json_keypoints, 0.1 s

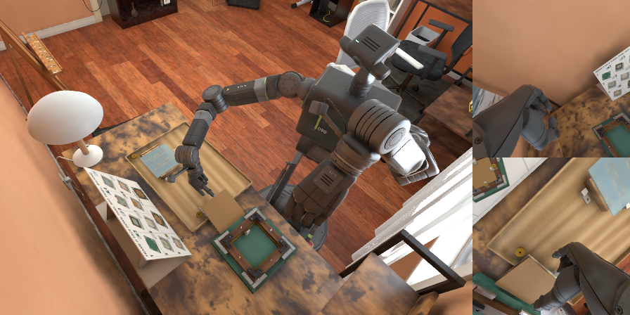R 429 -320 76, -2 80 -60, -14 -60 -79, 66, tips 16 -10 123, 15 99 126, 6 43 74, -10 40 66, -22 39 60. L 581 34 621, 0 0 -100, -97 25 0, 6, tips 17 -32 106, 18 -62 108, 6 -43 74, -10 -41 66, -22 -39 59. Base. Camera 893 35 1145, -53 -27 -81, -56 82 8
{"right": {"points": [430.3, -415.3, 148.0, 434.5, -293.9, 109.4, 422.6, -345.4, 41.6], "thumb": [15.6, -9.7, 123.4], "index": [15.1, 99.3, 125.7], "middle": [6.0, 43.4, 74.3], "ring": [-9.7, 40.1, 66.2], "little": [-21.7, 38.8, 59.6]}, "left": {"points": [581.0, 33.1, 740.6, 568.6, 36.8, 620.6, 593.5, 30.4, 620.6], "thumb": [17.2, -32.0, 106.1], "index": [17.7, -62.1, 108.4], "middle": [6.5, -43.4, 74.3], "ring": [-9.7, -40.5, 66.3], "little": [-21.7, -38.6, 59.3]}, "base": [0.0, 0.0, 0.000]}

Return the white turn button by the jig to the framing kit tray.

{"right": {"points": [439.7, -393.3, 170.3, 432.9, -281.0, 116.6, 429.0, -325.9, 66.0], "thumb": [15.6, 5.3, 122.4], "index": [15.1, 90.3, 125.7], "middle": [6.0, 43.4, 75.0], "ring": [-9.8, 40.1, 65.6], "little": [-21.5, 38.7, 59.6]}, "left": {"points": [580.9, 33.2, 740.7, 568.6, 36.8, 620.7, 593.4, 30.5, 620.7], "thumb": [16.8, -32.0, 106.6], "index": [17.4, -61.8, 108.3], "middle": [6.5, -43.4, 74.5], "ring": [-9.7, -40.6, 66.2], "little": [-21.5, -38.6, 59.3]}}
